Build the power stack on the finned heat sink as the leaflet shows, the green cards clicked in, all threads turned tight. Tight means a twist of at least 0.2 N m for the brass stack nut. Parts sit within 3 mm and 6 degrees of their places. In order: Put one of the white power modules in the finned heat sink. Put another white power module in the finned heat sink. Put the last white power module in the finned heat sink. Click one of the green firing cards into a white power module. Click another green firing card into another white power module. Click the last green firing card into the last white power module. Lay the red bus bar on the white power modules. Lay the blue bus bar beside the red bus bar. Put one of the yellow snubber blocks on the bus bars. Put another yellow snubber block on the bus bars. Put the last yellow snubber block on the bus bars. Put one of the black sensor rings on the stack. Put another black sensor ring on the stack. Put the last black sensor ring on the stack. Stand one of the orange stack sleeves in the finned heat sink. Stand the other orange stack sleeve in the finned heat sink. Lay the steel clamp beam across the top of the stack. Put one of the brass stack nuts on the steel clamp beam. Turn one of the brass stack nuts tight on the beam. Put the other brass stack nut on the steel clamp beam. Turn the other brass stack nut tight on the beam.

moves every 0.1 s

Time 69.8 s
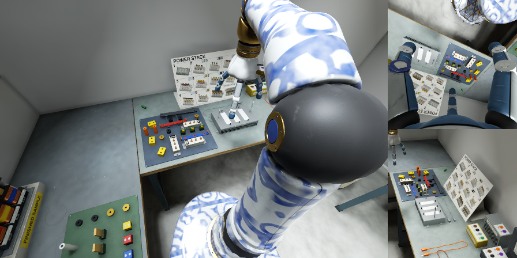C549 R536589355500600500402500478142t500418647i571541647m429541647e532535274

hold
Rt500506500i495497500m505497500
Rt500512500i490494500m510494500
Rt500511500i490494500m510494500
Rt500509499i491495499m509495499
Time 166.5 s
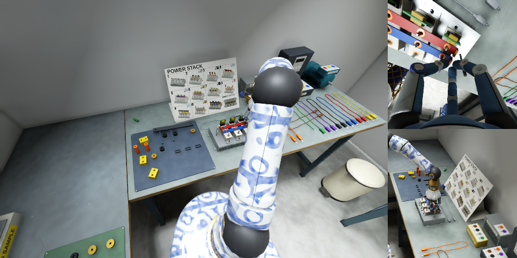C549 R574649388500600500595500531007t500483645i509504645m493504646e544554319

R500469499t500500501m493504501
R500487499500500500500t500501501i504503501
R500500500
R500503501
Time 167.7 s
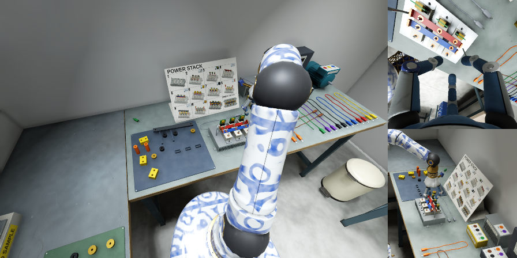C549 R567631384500600501593499537043t500470646i526515646m474515647e541548311

R455498477500490500500
R451507475499489500500
R451511474499489500500
R451512474499488500500
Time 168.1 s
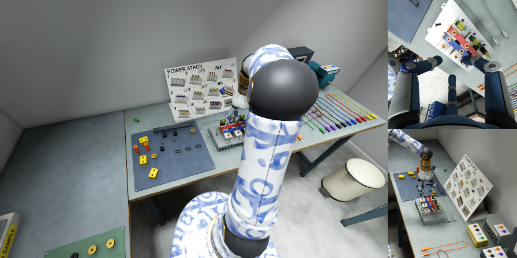C549 R547635374501600501586499551046t500469646i527516646m473515647e534542300

R451512475500487500500
R451512475500487501500
R451511474499487501500
R451511474499486501500
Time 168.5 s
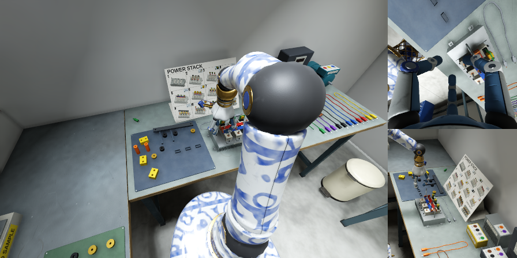C549 R527639363501600501574499567046t500469646i527516646m473515647e530539291

R451512475499485500500
R451512475500485500500
R451512475500486501500
R451512474499486501500
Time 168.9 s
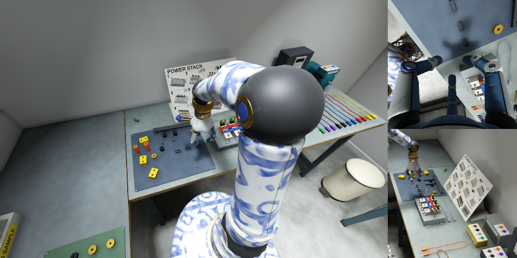C549 R506645353500600501558499581046t500469646i527516646m473515647e527537287

R451512474499486501500
R451512475499487501500
R451511475500487501500
R452512475500487500500
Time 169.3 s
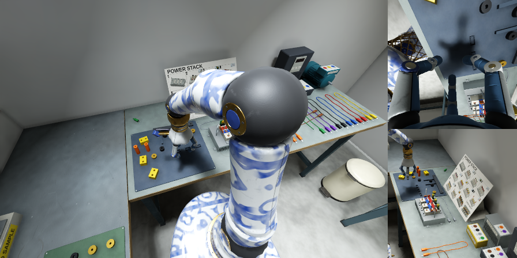C549 R486650342500600500542499591046t500469646i527516646m473515647e522538286

R451512474500488500500
R451512475499489501500
R452513475499490501500
R456518477500491501500
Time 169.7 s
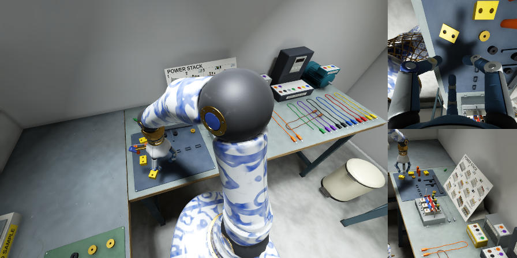C549 R466655331501600500527500596046t500469646i527516646m473515647e515540289

R461522480500493501500
R473522486500495501500
R486519493500497501500
R495511498
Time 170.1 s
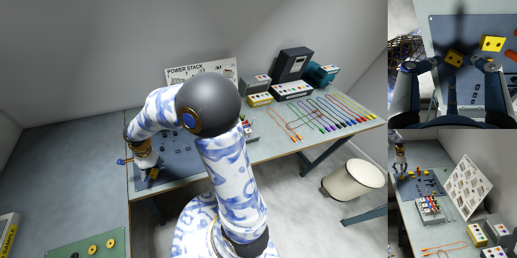C549 R456664326500600500521500598046t500469646i527516646m473515647e506544294

R499504500
hold
hold
hold
R500504502500499500500
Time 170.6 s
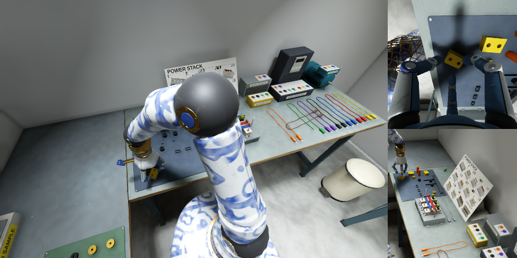C549 R456664326500600500521500598046t500469646i527516646m473515647e506544295

R499510503
R499514503
R500514501500499500500
R501511500
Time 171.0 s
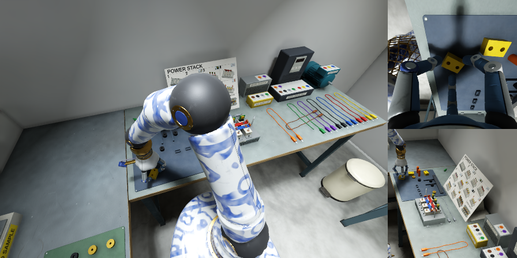C549 R456669327500600500519500598046t500469646i527516646m473515647e503546297

R500509500
hold
hold
hold
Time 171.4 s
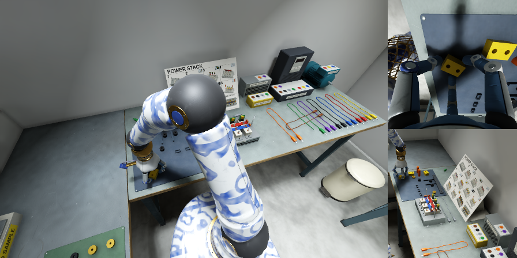C549 R456671327500600500519500598046t500469646i527516646m473515647e502547299

Rt500505500i496497500m505497500
R500500500t500510500i491495500m510495500
Rt500511500i490494500m511494500
Rt500511500i490494500m511494500
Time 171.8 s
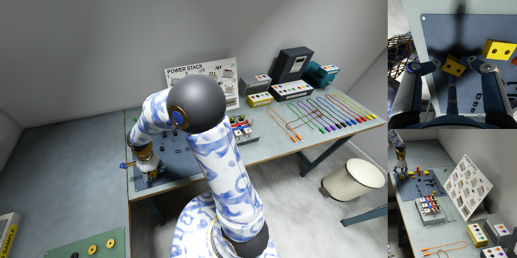C549 R456671327500600500519500598032t500477647i522512647m479512648e502547298

Rt500501499i498499498m503498498
Rt500504497i493496496m507496495
Rt500506496i489494494m512494493
Rt500508497i488494495m512494494
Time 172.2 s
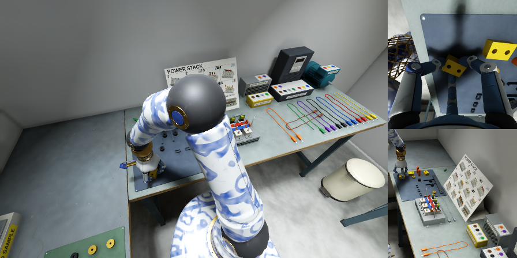C549 R456672327500600500519500598031t500477646i521511646m480511646e502547298

R500495500
R500488500t500507497i489495495
R503478501500499500500
R508469504500498500500
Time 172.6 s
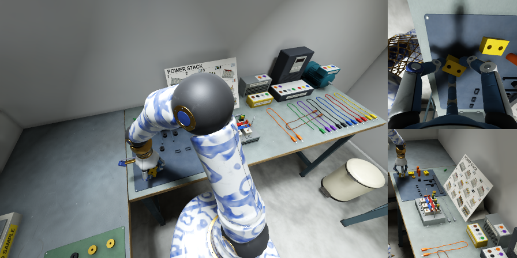C549 R457665327500600500518500598030t500477646i521511646m480511646e504545296

R518466510499497500500
R531470517499496500500
R541477523500495499500
R545482526500494499500
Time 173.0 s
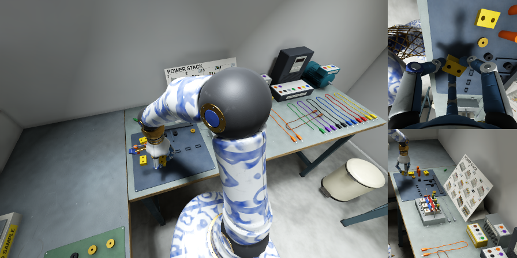C549 R470654335500600500512500599030t500477646i521511646m480511646e515540291

R546485526500494499500
R547486527500494500500
R547487526500493500500
R546487526500493499500
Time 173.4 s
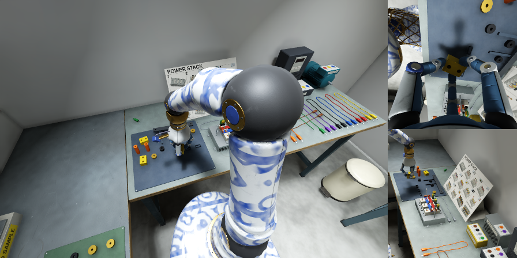C549 R487649345499600499504501600030t500477646i521511646m480511646e522538289

R546486526500493499500
R546486527501493499500
R547486527501492499500
R546487527500492499500
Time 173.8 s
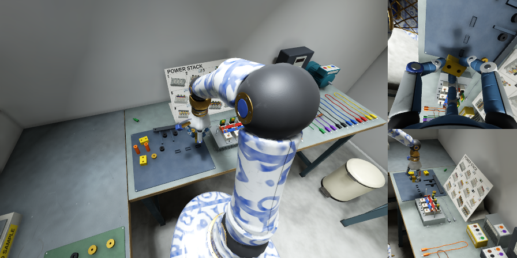C549 R508642357500600500492500600030t500477646i521511646m480511646e527538289

R546487526500492499500
R547487526500493499500
R546486526501493499500i488496495
R546486527501493500500
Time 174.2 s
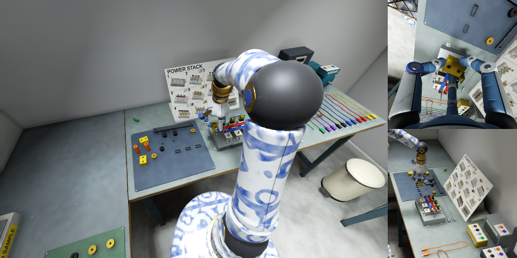C549 R527637368500600500481500598030t500477646i521512646m480511646e531539294

R546487527500493500500
R547488526500494499500e516508519
R546493526501495499500
R545502525501495500500
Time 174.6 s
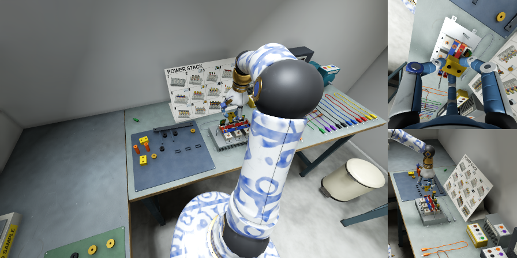C549 R547633379500600500473500596030t500478646i521512646m480511646e537543302

R534516520500495500500
R518530511500496499500
R505533503
R500527500501499499500
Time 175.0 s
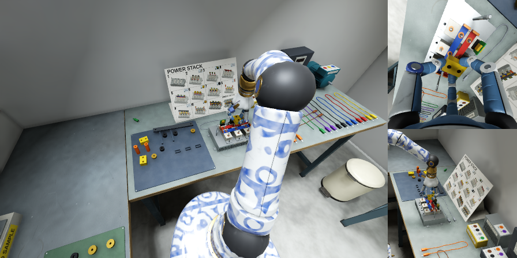C549 R554644383500600499468501595030t500478646i521512646m480511646e541548310

R500516500
R500507500
Rm512496495
hold
hold
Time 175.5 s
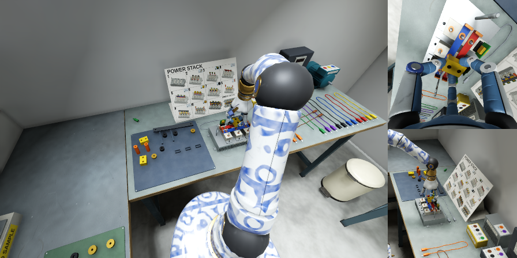C549 R554647384501600500468501595030t500478646i521512646m480511646e542549311

hold
R499502499
R499505499499501501500
R500506499
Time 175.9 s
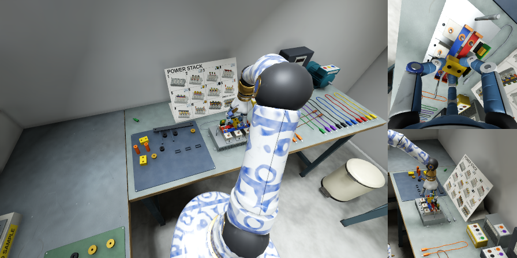C549 R554649383500600499469501595030t500478646i521512646m480511646e542549312

R500506500
R500506500
R500506500
R500506500
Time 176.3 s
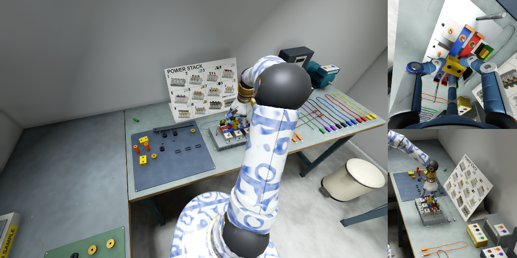C549 R554651383500600499469501595030t500478646i521512646m480511646e542550313

R500506499
R500504499
hold
R500500500
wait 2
Rt500503499i494497498m506498498
Rt500499500i499500500m501500500
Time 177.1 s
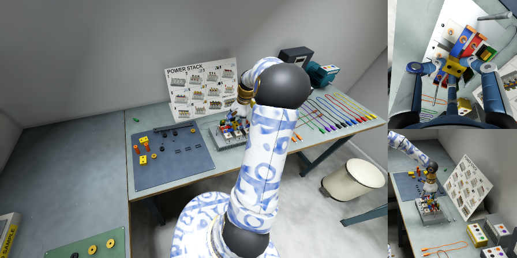C549 R554653383500600499469501595031t500478646i521512646m479512646e542550313

Ri501500500m499500500
Rt500498500i501501500m499501500
Rt500498500i502501500m498501500
Rt500497500i502502500m498502500
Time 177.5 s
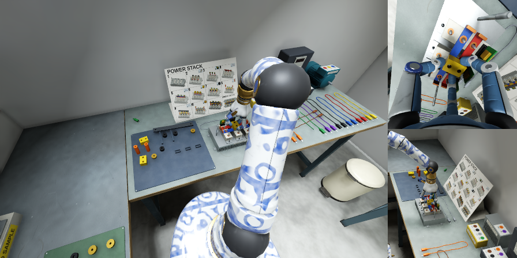C549 R554653383500600499469501595035t500475646i523513647m477513647e542550313

Rt500498500
Rt500498500m498501499
Rm499501500
hold
R500496500t500498501
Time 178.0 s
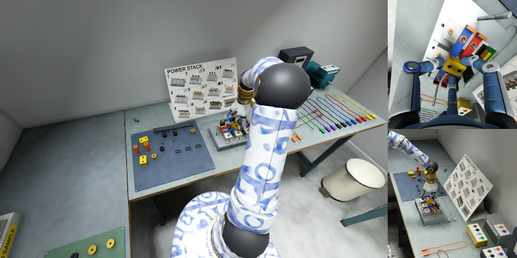C549 R553653383500600499469501595040t500473646i524515647m475514647e542550313

R500488500
R499476500500501500500
R497464500500504500500i501500500
R485464498500508500500
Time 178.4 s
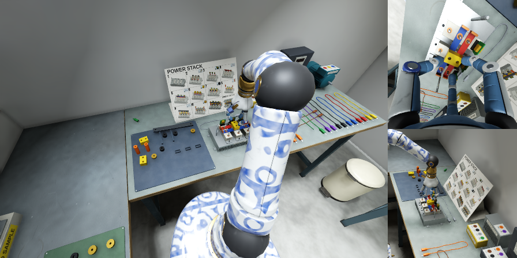C549 R553641383500600499472501596041t500471647i525515647m475515647e541548310

R465476497500512500500
R449491496499514500500
R443502496499516500500
R443509496500517500500
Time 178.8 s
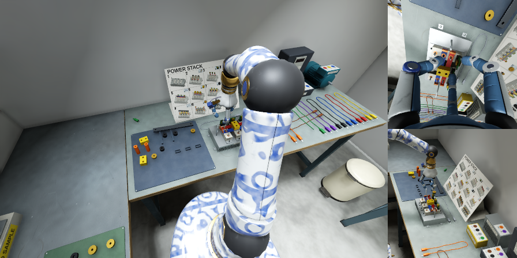C549 R532638382500600499493501600042t500471647i525515647m475515647e534545306

R443511496500519501500
R443512495500520501500
R443511495500521501500
R443511495500521500500
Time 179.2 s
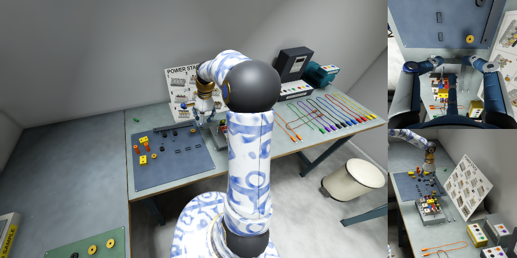C549 R508643379500600499522501598042t500471647i525515647m475515647e525546307

R443511496500521500500
R444511496500522501500
R444511496500522501500
R443511495500522501500
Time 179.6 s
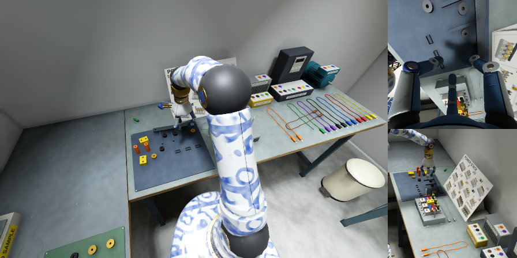C549 R485648378500600499551501586042t500471647i525515647m475515647e515549310

R443511495500521500500
R444511496501520500500
R444511496501519500500
R443511495500519501500
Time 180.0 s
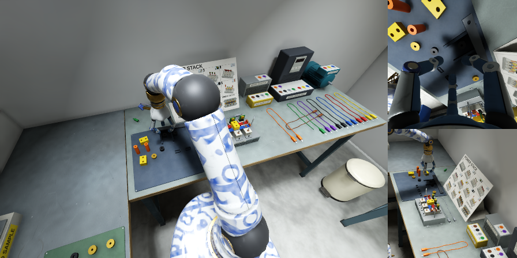C549 R461653376501600500573500568042t500471647i525515647m475515647e502555312

R443512495500518501500
R445514496500515501500
R449516496500513500500
R459518497500510500500
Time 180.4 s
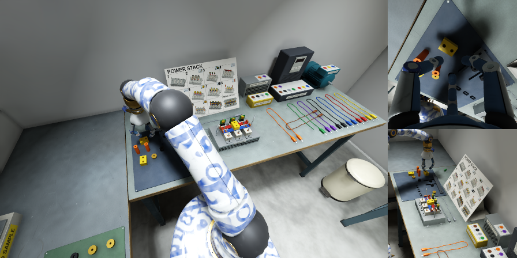C549 R439659374501600499586499551042t500471647i525515647m475515647e488566314

R473519498501507501500
R487514500501504501500
R496507500
hold
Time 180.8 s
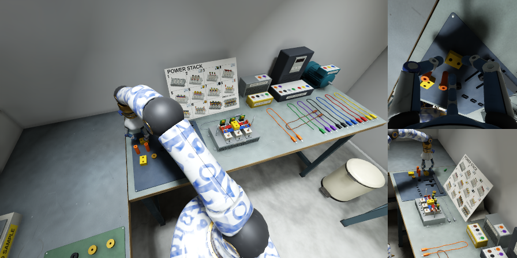C549 R434664373500600500589500547042t500471647i525515647m475515647e483572315

hold
hold
hold
R503504501t500498500i502501500m498501500
R504510502
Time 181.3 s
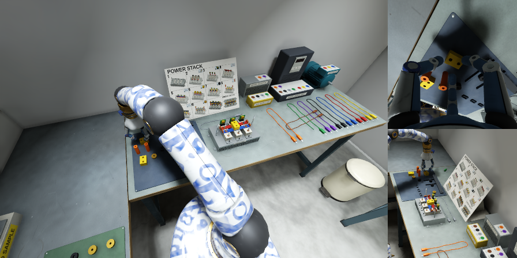C549 R434664374500600500588500547042t500471647i526515647m475515647e483571315

R503514501499499500500t500498500
R501515500
R500513500
R500510500
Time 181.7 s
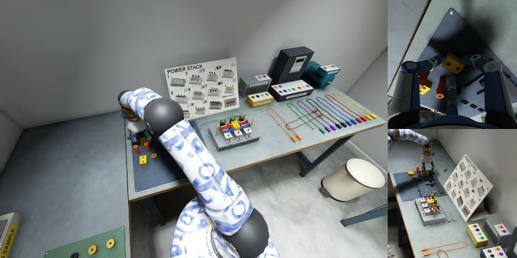C549 R435670374500600499588500548046t500469647i527516647m473516647e482574317

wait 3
R500500500
hold
hold
Rt500503500i497498500m503498500
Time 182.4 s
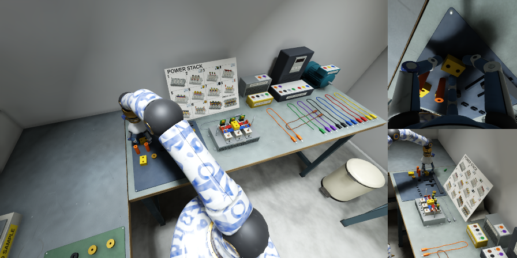C549 R435672374500600499588500548046t500469647i527516647m473516647e482574317

Rt500509500i492496500m508495500
Rt500512500i489494500m511493500
Rt500512500i489494500m511493500
Rt500501499i498498498m503498498
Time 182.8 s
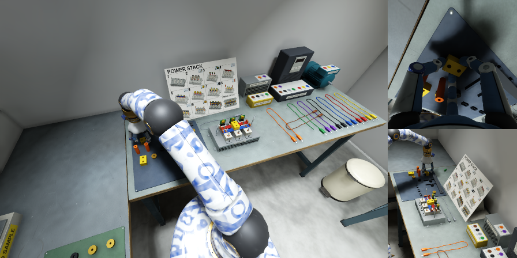C549 R435672374500600499588500548031t500478648i521512649m479512649e482574317

Rt500503497i493496496m507496495
Rt500507495i489494493m512494493
Ri488494494
R500498500
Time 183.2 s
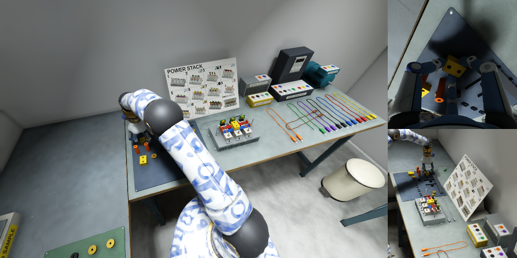C549 R435672374500600499588500548030t500478646i521511646m479511647e482574317

R500492500
R502483500500498501500
R511475500501495501500i489495496
R522471501500492500500
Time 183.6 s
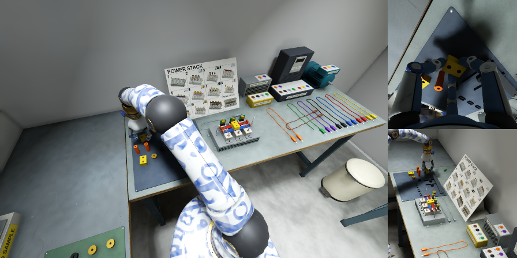C549 R438664374499600500586501552030t500478646i521512646m479511647e485571316

R535472501500489499500
R545476502500486499500
R551480502500484500500
R553484502500483500500
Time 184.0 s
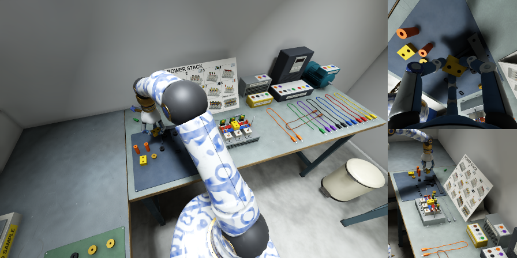C549 R456655375499600500573501568030t500478646i521512646m480511647e496559313

R553486503500481499500
R553486503500480499500
R553485503500479500500
R553485502500478500500
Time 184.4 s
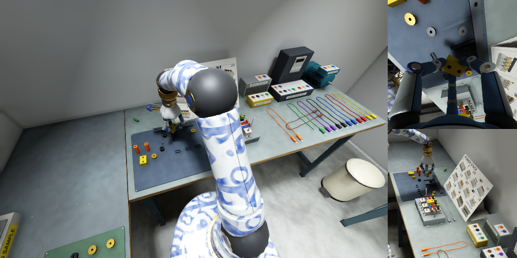C549 R478649376499600500550500586030t500478646i521512646m480511647e509551310

R553485502500478499500
R552486502500478499500
R552485503500478499500
R553485503500478499500i488495495m512495495
